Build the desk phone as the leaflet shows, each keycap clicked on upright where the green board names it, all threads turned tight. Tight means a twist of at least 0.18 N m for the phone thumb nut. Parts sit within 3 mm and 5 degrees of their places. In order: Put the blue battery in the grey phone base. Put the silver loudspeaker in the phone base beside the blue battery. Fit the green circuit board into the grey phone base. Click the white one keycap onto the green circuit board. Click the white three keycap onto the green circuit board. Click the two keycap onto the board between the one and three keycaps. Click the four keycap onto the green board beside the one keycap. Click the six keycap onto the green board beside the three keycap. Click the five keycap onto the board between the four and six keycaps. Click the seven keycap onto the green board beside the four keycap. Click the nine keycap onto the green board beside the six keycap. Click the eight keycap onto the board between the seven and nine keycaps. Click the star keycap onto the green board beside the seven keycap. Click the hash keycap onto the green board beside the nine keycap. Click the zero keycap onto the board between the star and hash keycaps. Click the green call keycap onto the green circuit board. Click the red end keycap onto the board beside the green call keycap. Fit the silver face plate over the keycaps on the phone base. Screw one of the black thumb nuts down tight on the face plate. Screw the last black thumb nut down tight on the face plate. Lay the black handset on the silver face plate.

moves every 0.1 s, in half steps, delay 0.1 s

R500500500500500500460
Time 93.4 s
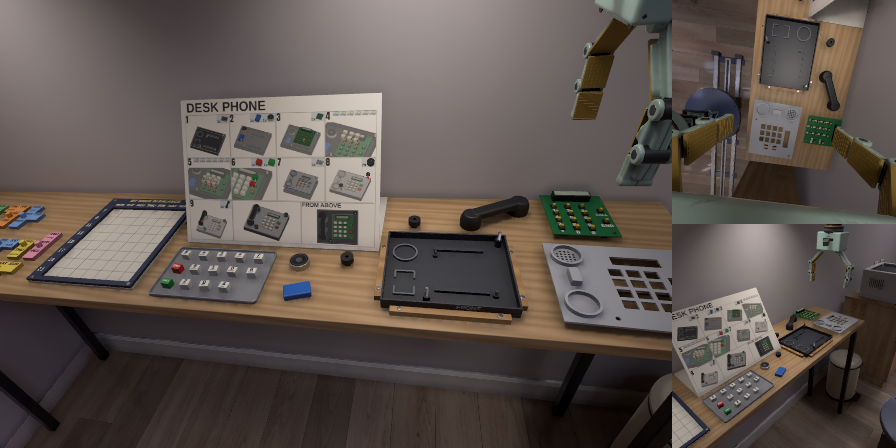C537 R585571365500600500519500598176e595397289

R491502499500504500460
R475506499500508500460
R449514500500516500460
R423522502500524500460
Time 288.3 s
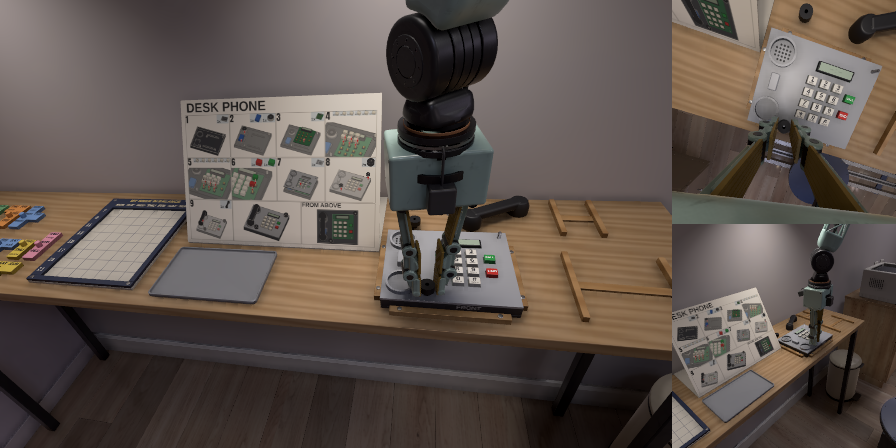C537 R525616354500600500600500491024e550425310

R500500500499582502500
R500500500499582502500
R500500500500582500500
R500500500500582500500
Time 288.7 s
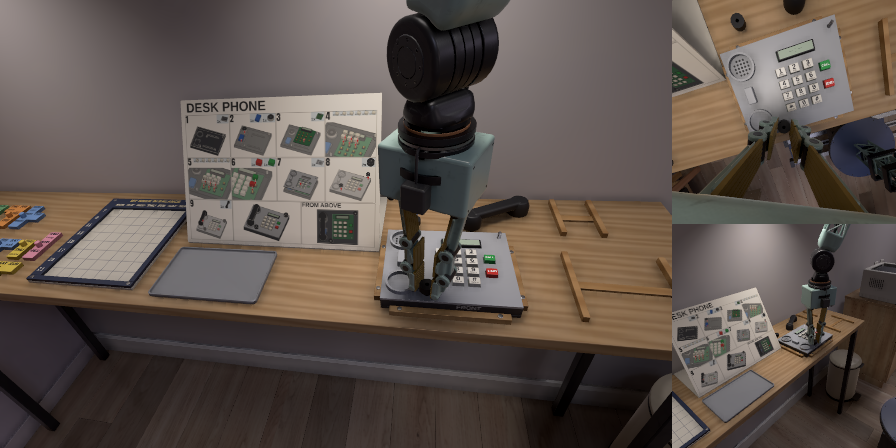C537 R525616354500600500576500436024e550425310

R500500500500582500500
R500500500499582502500
R500500500500584500500
R500500500500584500500
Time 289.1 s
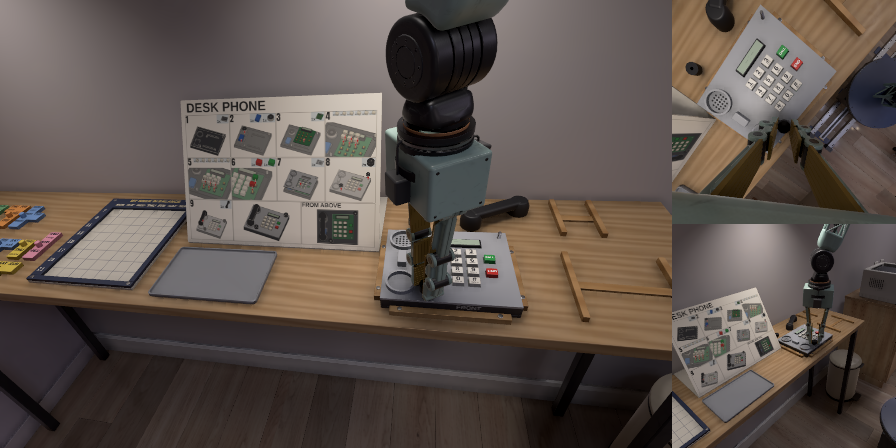C537 R525616354500600500526500403024e550425310

R500500500500582500500
R500500500500582500500
R500500500500582500500
R500500500502582501500
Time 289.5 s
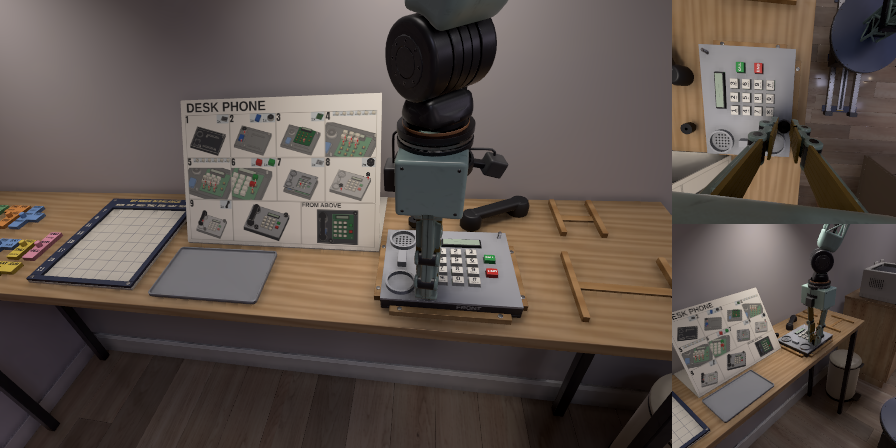C537 R525616354500600500466500406024e550425310

R500500500500570500500
R500500500500540500500
hold
hold
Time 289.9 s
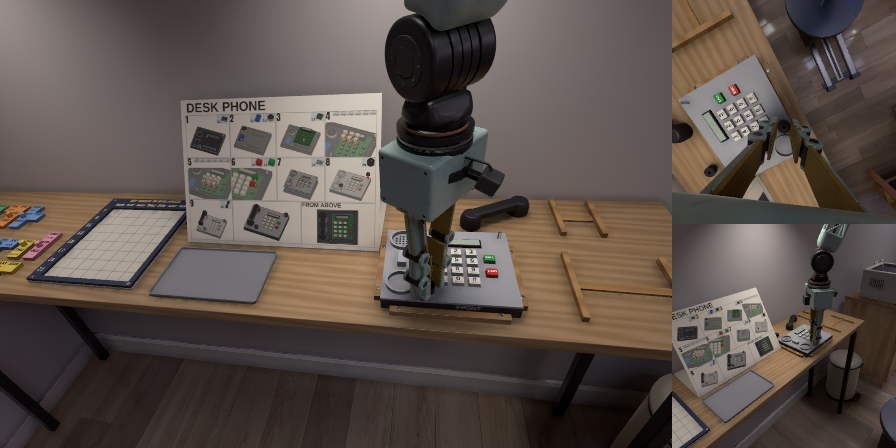C537 R525616354500600500426500432024e550425310

R500500500500498500510
hold
hold
hold
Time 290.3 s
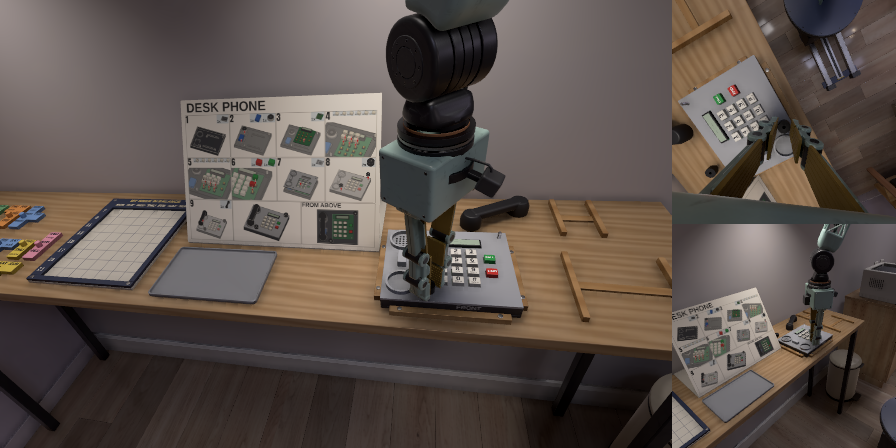C537 R525616354500600500427500432030e550425310

R500500500500498500500
R500500500500474500500
R500500500500440500500
R500500500500422500500
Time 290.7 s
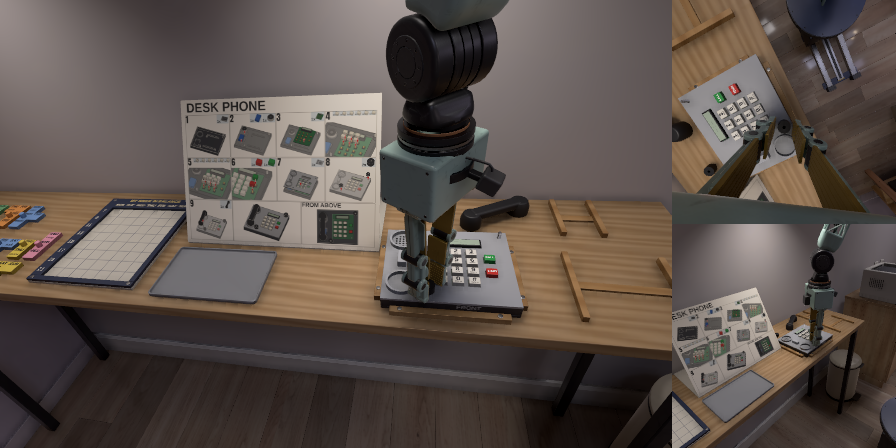C537 R525616354500600500432500427034e550425310

R500500500500418500500
R500500500500418500500
R500500500500416500500
R500500500500418500500
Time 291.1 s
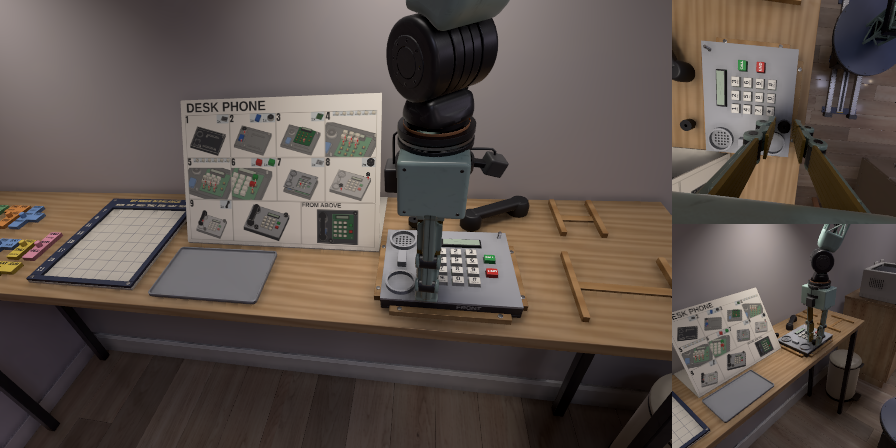C537 R525616354500600500484500401034e550425310

R500500500500418500500
R500500500500418500500
R500500500500418500500
R500500500500418500500
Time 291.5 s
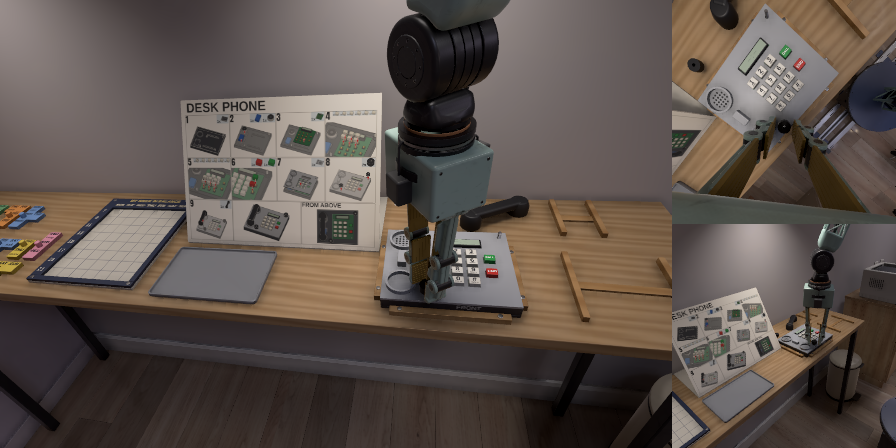C537 R525616354500600500544500410034e550425310

R500500500500418500500
R500500500500418500500
R500500500501418498500
R500500500501418498500
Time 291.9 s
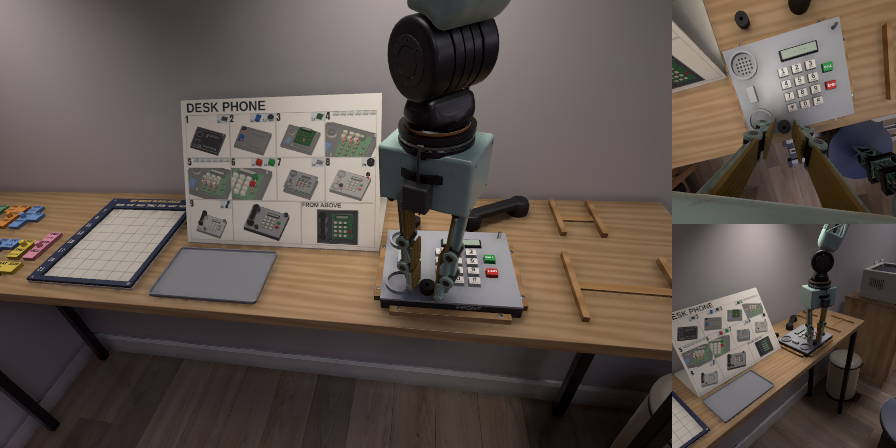C537 R525616354500600500587500451034e550425310

R500500500500418500500
R500500500500418500500
R500500500500418500500
R500500500500418500500
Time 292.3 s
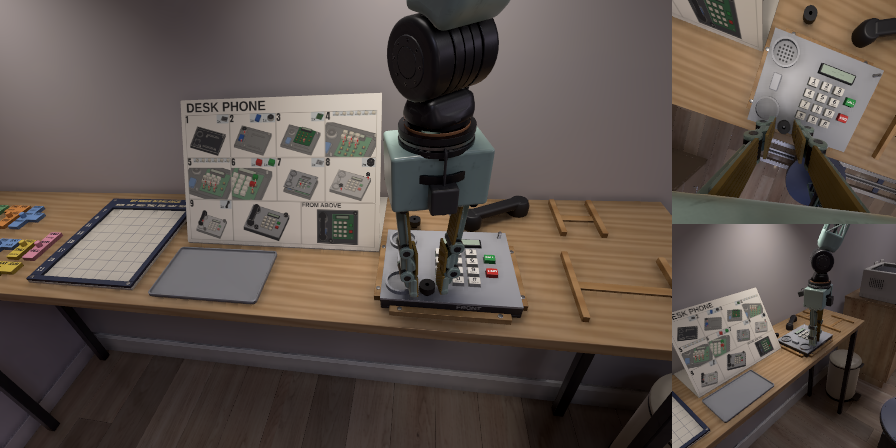C537 R525616354500600500600500510034e550425310

R500500500500418500500
R500500500500418500500
R500500500500418500500
R500500500500418500500
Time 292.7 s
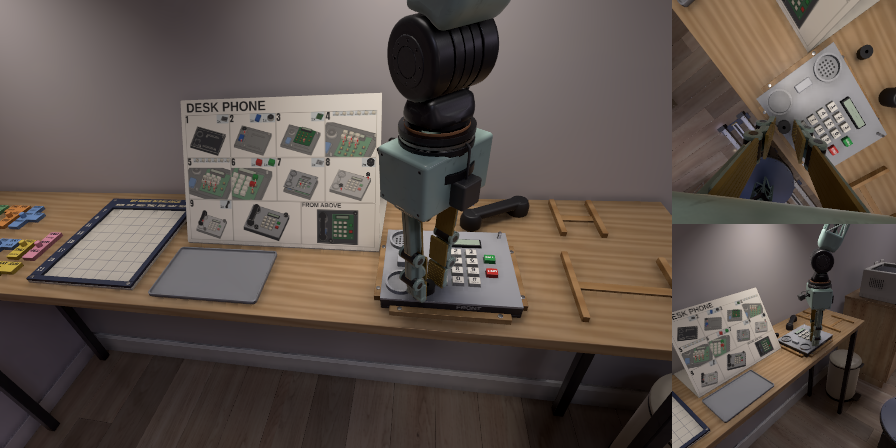C537 R525616354500600500576500565034e550425310

R500500500500418500500
R500500500501418498500
R500500500501418498500
R500500500500418500500
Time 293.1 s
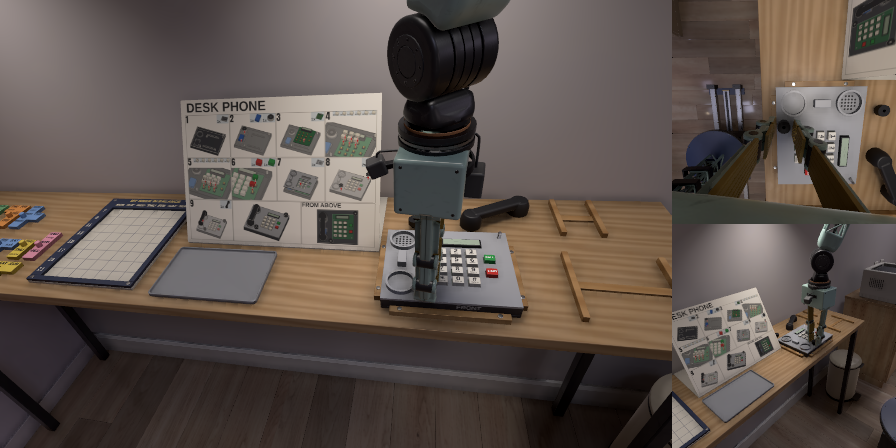C537 R525616354500600500525500597034e550425310

R500500500500418500500
R500500500500418500500
R498500499500418500500
R500500500500418500500
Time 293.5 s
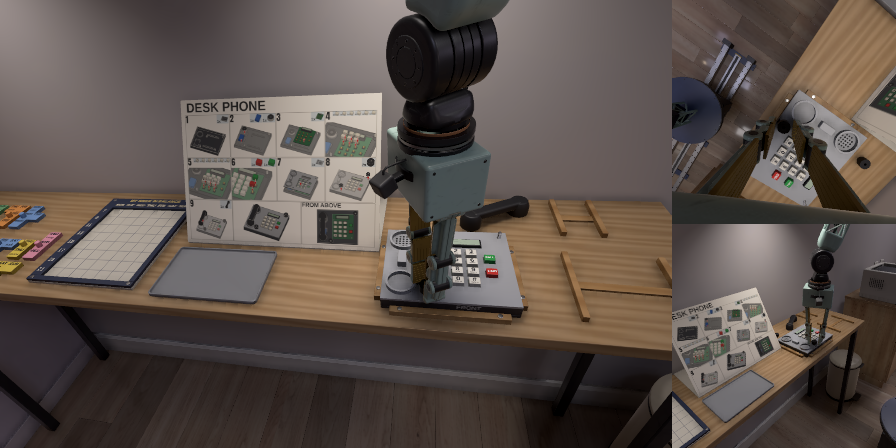C537 R525616354500600500465500594034e550425310

R500500500500418500500
R500500500500418500500
R500500500500418500500
R500500500500418500500
